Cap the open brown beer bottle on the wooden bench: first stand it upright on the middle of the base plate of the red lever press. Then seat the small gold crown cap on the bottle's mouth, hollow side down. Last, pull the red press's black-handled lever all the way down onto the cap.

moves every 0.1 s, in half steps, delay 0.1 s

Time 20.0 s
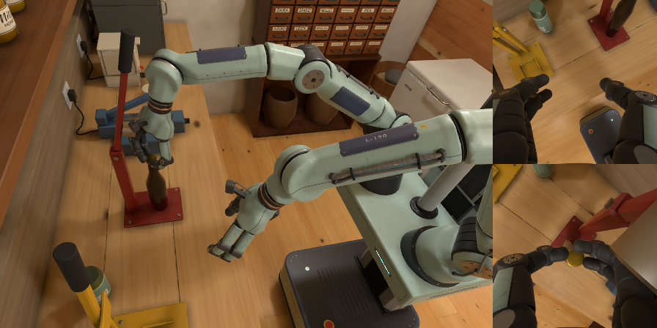C546 R448665402475595483426492567014t500479659i515506659m485525660e553598431 L506661346454588509520500598090t500557677i515444679m485445678e619563333

Rt500501499m500498499
Rt500501500m500500501
Rt500499500i500501500m500501500
hold
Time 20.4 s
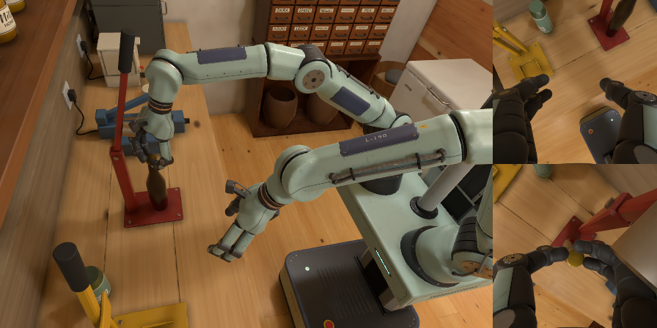C546 R448665402475595483426492567014t500478659i515506659m485525660e553598431 L506661346454588509520500598090t500557677i515444679m485445678e619563333

Rt500498500i500502500m500502500
Rt500498500i500502500m500502500
Rt500495500i500506500m500506500
Rt500493499i500512500m500508500
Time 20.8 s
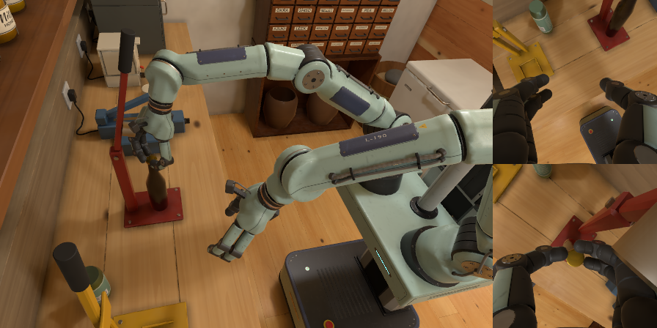C546 R448665402475595483426492567018t500477659i515508659m485526660e553598431 L506661346454588509520500598090t500557677i515444679m485445678e619563333

Rt500490501i500518501m500510505
Rt500490500i500518501m500511510
Rt500490505i500519504m500507511
Rt500491509i500517509m500506511
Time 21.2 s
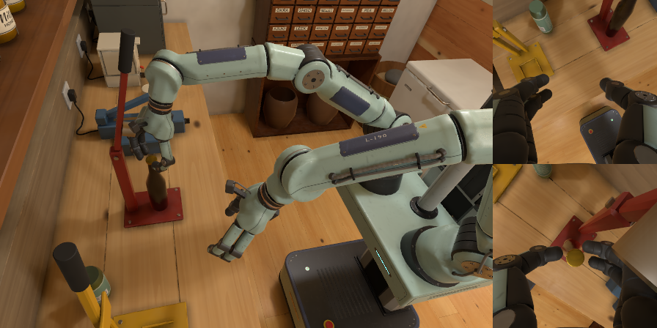C546 R448665402475595483426492567041t500467660i515524660m485537665e553598431 L506661346454588509520500598090t500557677i515444679m485445678e619563333

Rt500495506i500511507
Rt500498503i500506505m500505505
Rm500502501
Rt500498501m500500499
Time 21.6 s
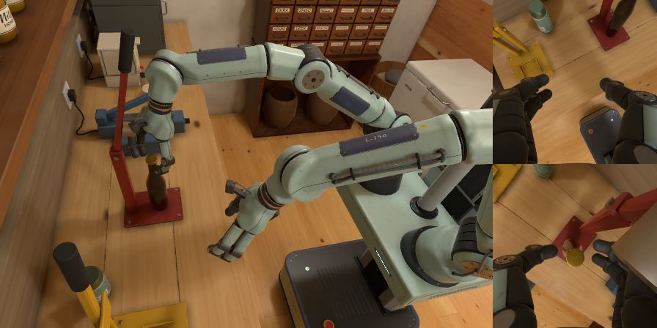C546 R448665402475595483426492567060t500459667i515540668m485544676e553598431 L506661346454588509520500598090t500557677i515444679m485445678e619563333

Rt500500499m500498497
Rt500500499m500498496
R500498500t500499500m500498496
Rt500499501m500498496
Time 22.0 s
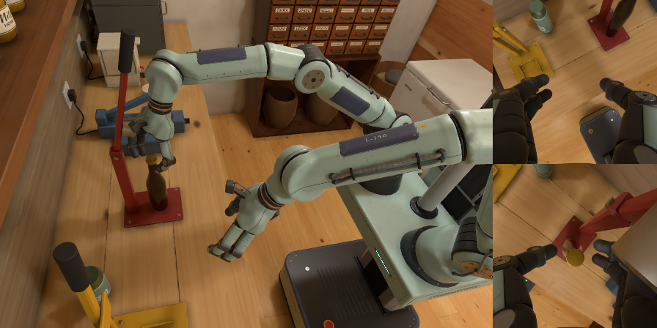C546 R448665402475595483426492567060t500459667i515541669m485543674e553598431 L506661346454588509520500598090t500557677i515444679m485445678e619563333

R502492502m500498497
R505480503m500499498
R511466506499500504500
R521456512493500508500
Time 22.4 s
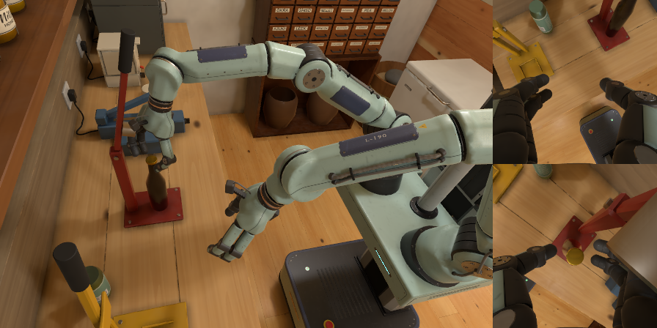C546 R448663403475595483426492567060t500458668i515541669m485540670e553598431 L506661346454588509520500598090t500557677i515444679m485445678e619563333

R535440521490500510500
R550428532490500512500
R556418531493496514500e583412543
R553414527500490518500
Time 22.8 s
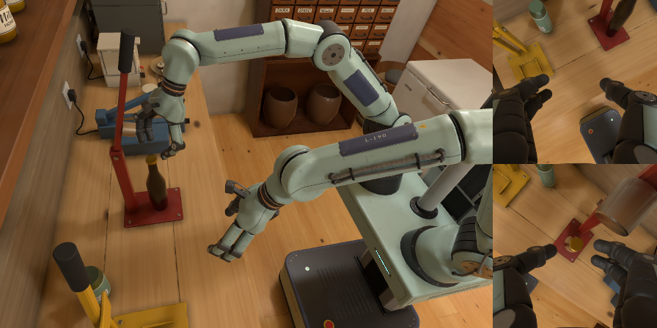C546 R455651407468592478427490567060t500458668i515541669m485540669e565582438 L506661346454588509520500598090t500557677i515444679m485445678e619563333

R541416518509486521500
R526424508517482521500
R518432500519480520500
R514438499519478520500
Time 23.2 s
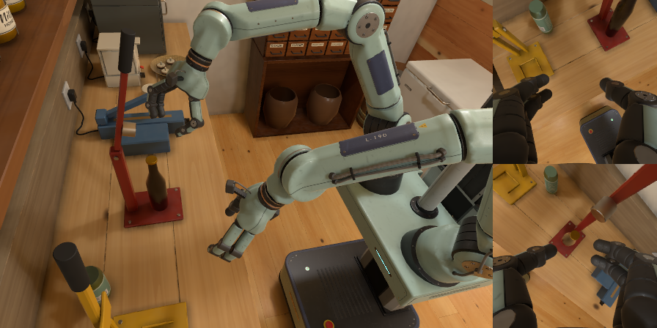C546 R464633411456587478423476559060t500458668i515541669m485540669e581569445 L506661346454588509520500598090t500557677i515444679m485445678e619562333

R514438499519478522500
R514438499521480522500
R514438499521480522500
R514438499519480522500
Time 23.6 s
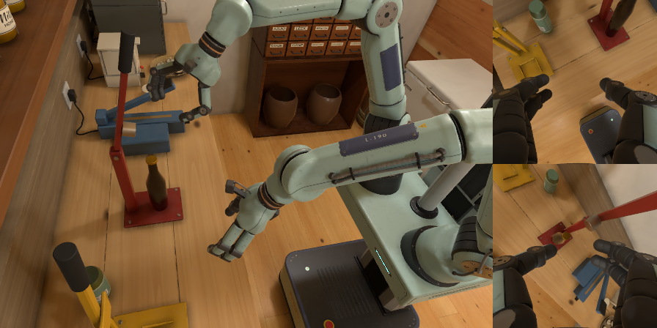C546 R466620411445582483420455541060t500458668i515541669m485540669e590563447 L506661346454588509520500598090t500557677i515444679m485445678e619562333

R512440499519478522500
R514440499519478522500
R514440499519480522500
R514438499517480523500
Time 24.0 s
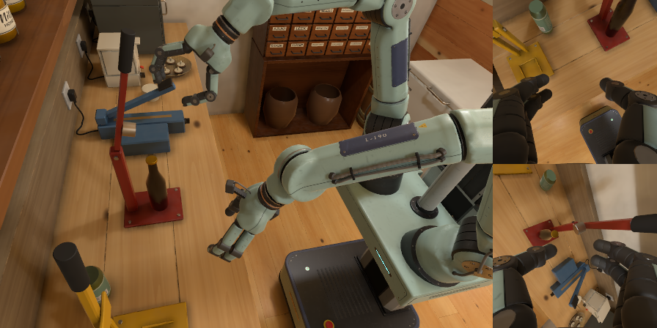C546 R469607411435574484424438521060t500458668i515541669m485540669e598560452 L506661346454588509520500598090t500557677i515444679m485445678e619562333

R512438499517480523500
R510438500519480522500
R499434496519480520500
R482424492517480521500
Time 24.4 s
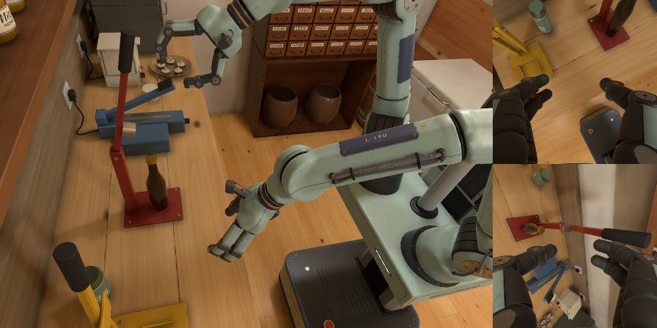C546 R471593411425564483435424500060t500458668i515541669m485540669e605558457 L506661346454588509520500598090t500557677i515444679m485445678e619562333

R461426488512486516500
R444440486506494509500
R435452482503498503500
R426478482
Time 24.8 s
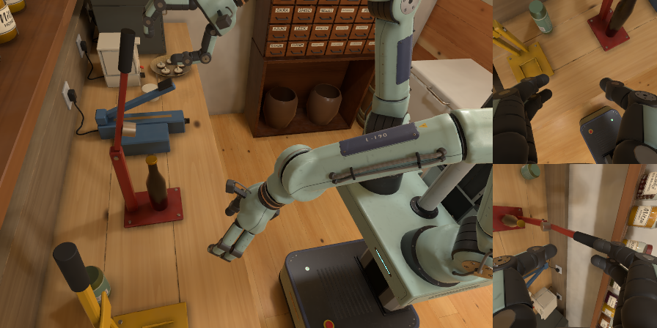C546 R464578408421558481444418487060t500458668i515541669m485540669e600559453 L506661346454588509520500598090t500557677i515444679m485445678e619562333

R424506482
R442532488
R468546493
R487546497
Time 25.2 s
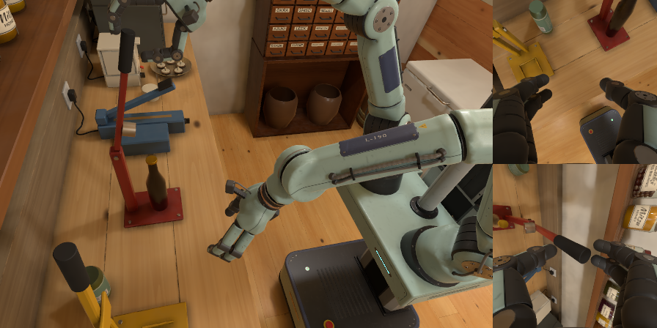C546 R449578405421558481444419486060t500458668i515541669m485540669e585566443 L506661346454588509520500598090t500557677i515444679m485445678e619562333

R491538498
R494524499
hold
hold
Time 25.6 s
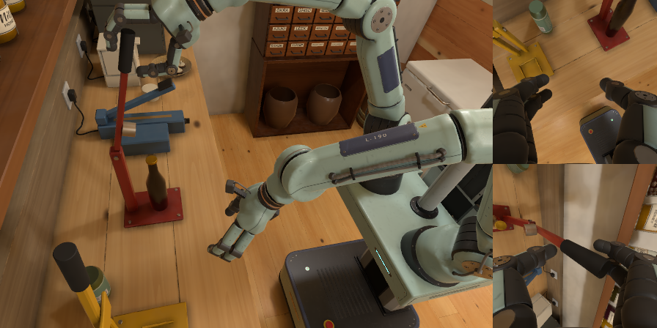C546 R447586404420557481444418486060t500458668i515541669m485540669e585566444 L506661346454588509520500598090t500557677i515444679m485445678e619562333

hold
R515504503500500498500
R532508507
R552510513502500498500
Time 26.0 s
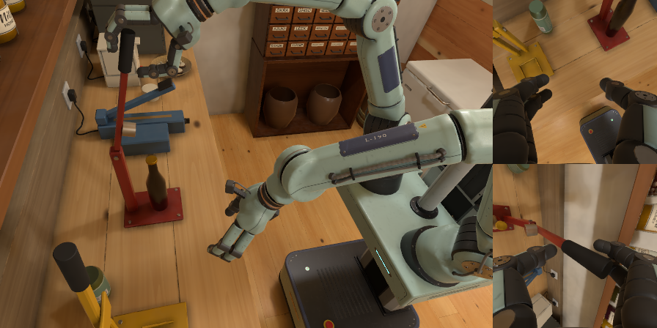C546 R448587404421558481444418486060t500458668i515541669m485540669e586566445 L506661346454588509520500598090t500557677i515444679m485445678e619562333

R565516516501500496500
R573528517501500494500
R578538520502500491500
R578548520502500491500
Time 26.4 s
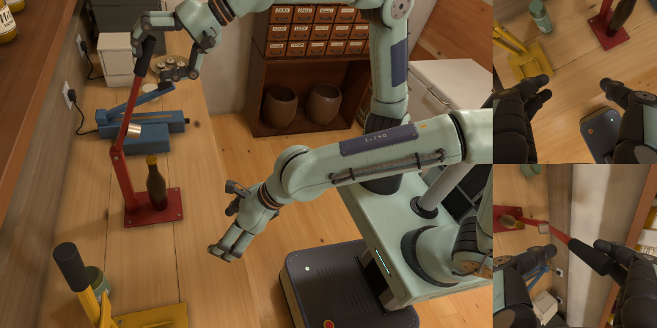C546 R463591408422560481442420486061t500458668i515541669m485541669e601559455 L506661346454588509520500598090t500557677i515444679m485445678e619562333

R572554519503500493500
R567560516502500491500
R563564515502500491500m500499499
R560570513502500491500
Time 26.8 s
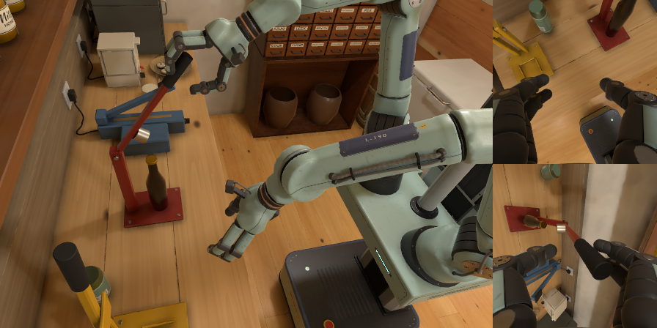C546 R477602411425563482439423485061t500458668i515541669m485541669e609557463 L506661346454588509520500598090t500557677i515444679m485445678e619562333

R556574514502500491500m500499500
R550576513502500491500
R545578510502500491500
R543580509502500491500
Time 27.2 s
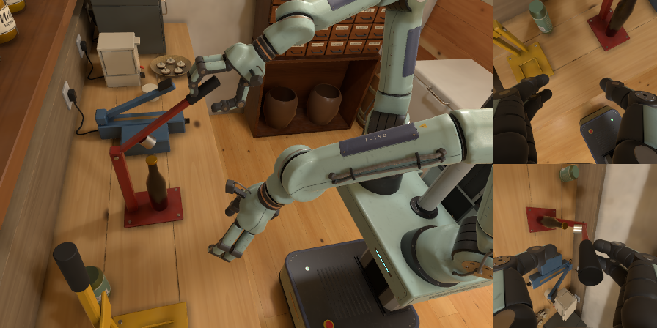C546 R489617414428567483435426484060t500458668i515541669m485540669e615557471 L506661346454588509520500598090t500557677i515444679m485445678e619562333

R543580509502500491500
R541580509502500491500
R535578511502500491500
R526568507500500492500
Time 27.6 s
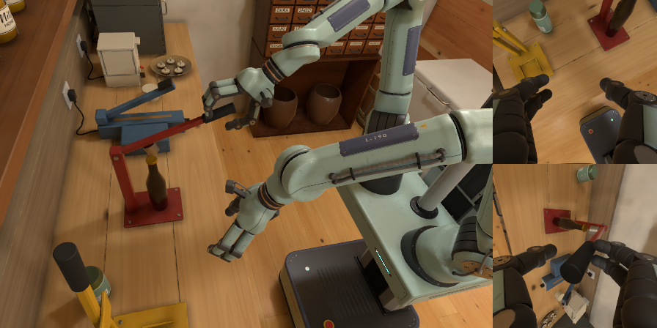C546 R498635416432571484431430483060t500458668i515541669m485540669e616558474 L506661346454588509520500598090t500557677i515444679m485445678e619562333

R519558504501500494500
R513544503501500496500
R509534502
R506526501502500498500
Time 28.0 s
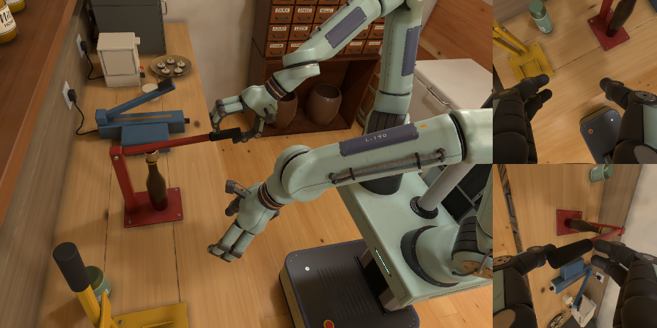C546 R502648418435574484428433482060t500457668i515541669m485540669e615558472 L506661346454588509520500598090t500557677i515444679m485445678e619562333

R506526501501500496500
R504526501
R504526501
R504524501502500498500
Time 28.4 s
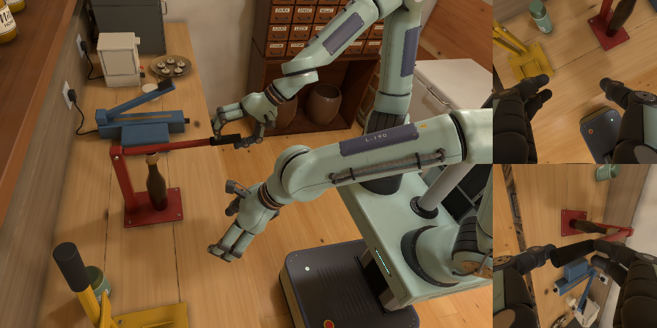C546 R504653418436576485426435482060t500458668i515541669m485540669e613558470 L506661346454588509520500598090t500557677i515444679m485445678e619562333

R504522501
R502520500m500499500
Ri500496500m500497500
Ri500494500m500495500
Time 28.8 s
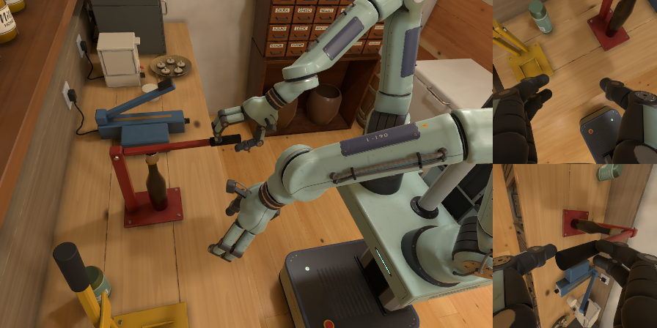C546 R504656418436575485427434482064t500458668i515545669m485544669e613557469 L506660346454588509520500598090t500557677i515444679m485445678e619562333

hold
Ri500493501m500494501
Ri500492501m500493501
hold
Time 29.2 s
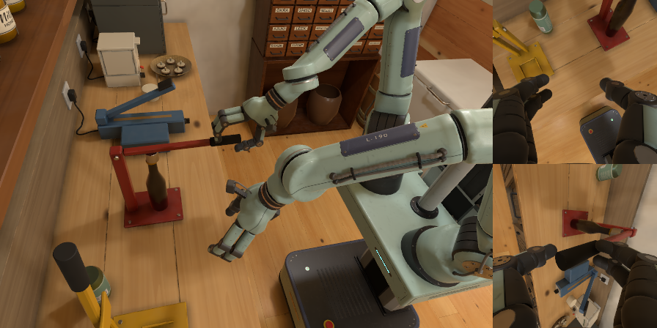C546 R504656418436575484427434482064t500458668i515544669m485544669e613558470 L506661346454588509520500598090t500557677i515444679m485445678e619562333

Ri500492500m500493500
Ri500491500m500493500
Rm500492500
Ri500491500
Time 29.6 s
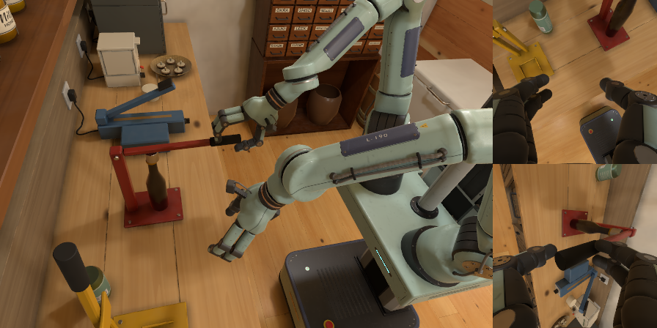C546 R504656418435575484427433482063t500458668i515543669m485543669e613558470 L506661346454588509520500598090t500557677i515444679m485445678e619562333

R500518500i500490500m500492500
hold
Ri500490499m500492499
Rm500491499
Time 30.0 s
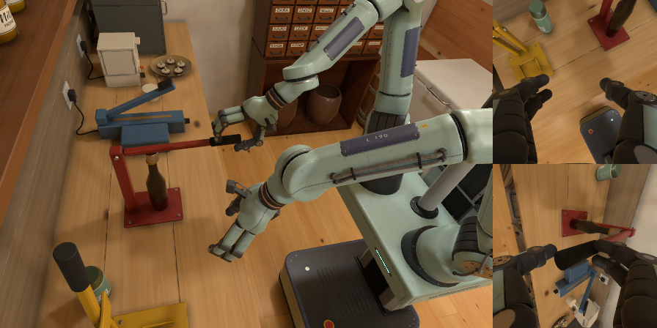C546 R504655418435575484428433482062t500458668i515542670m485542669e613558470 L506660346454588509520500598090t500557677i515444679m485445678e619562333

Ri500489499
hold
Ri500489499
Rm500491499
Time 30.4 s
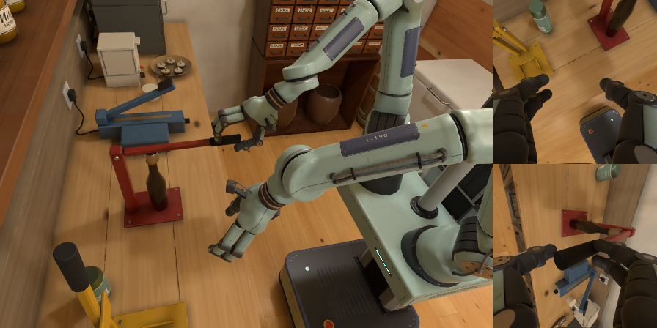C546 R504655418435574484428433482061t500458668i515542669m485542669e613558470 L506661346454588509520500598090t500557677i515444679m485445678e619562333

hold
hold
Ri500488499
Ri500488498m500490499
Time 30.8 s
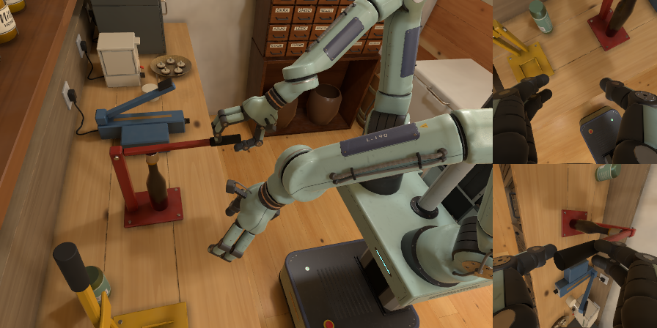C546 R504655418435574484428433482061t500458668i515542669m485542669e613558470 L506661346454588509520500598090t500557677i515444679m485445678e619562333

hold
Ri500488498
Ri500488498
hold
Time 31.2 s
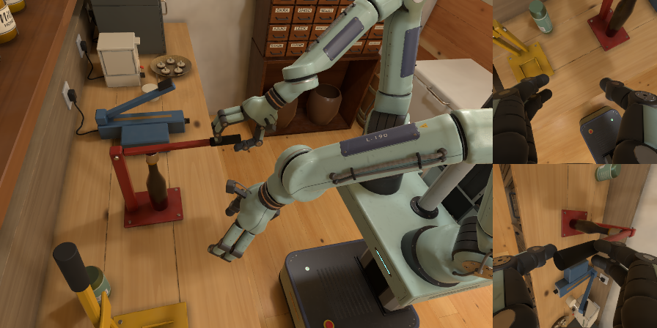C546 R504655418435575484428433482061t500458668i515541669m485541669e613558470 L506661346454588509520500598090t500557677i515444679m485445678e619562333

hold
Ri500488498
hold
Ri500487498
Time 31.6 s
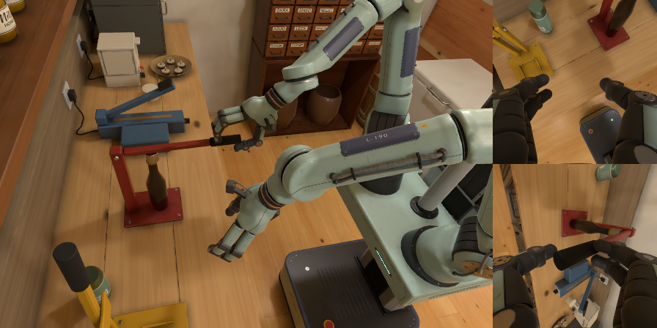C546 R504655418435575484428433482061t500458668i515541669m485541669e613558470 L506661346454588509520500598090t500557677i515444679m485445678e619562333

hold
hold
hold
Rm500490499
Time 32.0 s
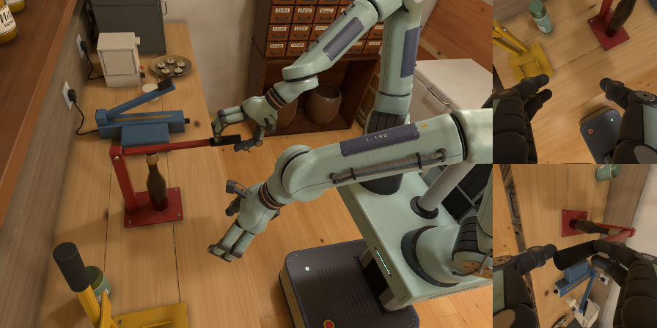C546 R504655418435575484428433482061t500458668i515541669m485541669e613558470 L506661346454588509520500598090t500557677i515444679m485445678e619562333

hold
hold
Rm500490499
Rm500490498
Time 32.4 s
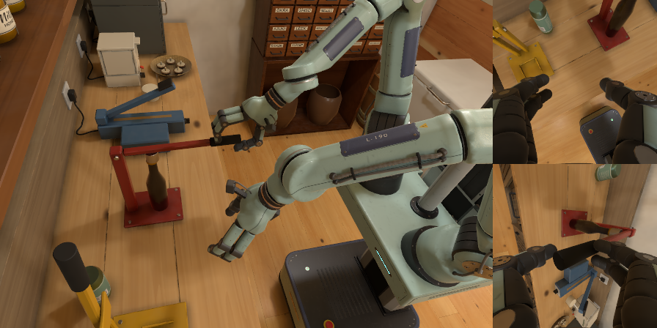C546 R504655418435575484428433482061t500458668i515541669m485541669e613558470 L506661346454588509520500598090t500557677i515444679m485445678e619562333

Ri500487497
hold
Ri500486498
hold
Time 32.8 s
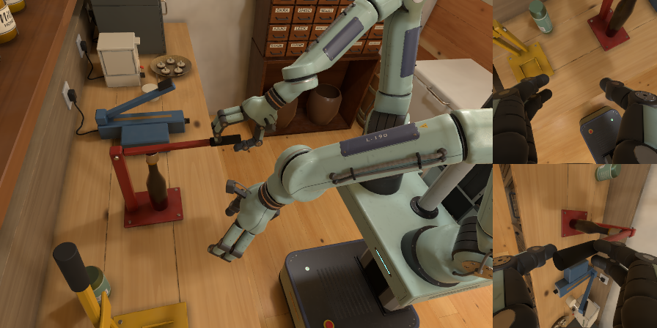C546 R504655418435575484428433482060t500458668i515541669m485540669e613558469 L506661346454588509520500598090t500557677i515444679m485445678e619562333

hold
hold
hold
hold
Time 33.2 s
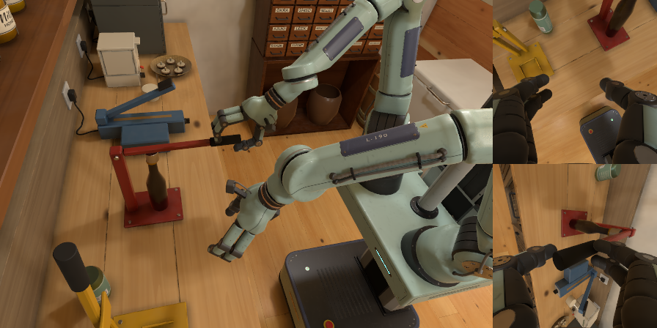C546 R504655418435575484428433482060t500458668i515541669m485540669e613558469 L506661346454588509520500598090t500557677i515444679m485445678e619562333

R504510501t500499502i500488500m500492501
R506500501t500497506i500490506m500491504
R515494503502500491500t500494508i500494509m500495508
R524490505502500491500t500492506i500500509m500501508
